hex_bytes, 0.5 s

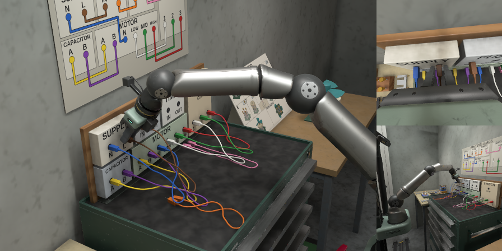R -189 592 1176, -49 81 31, 53 0 85, 22. Camera 1732, -1 43 90, 100 3 0

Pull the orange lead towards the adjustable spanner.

7E78066D48008007FFCD7
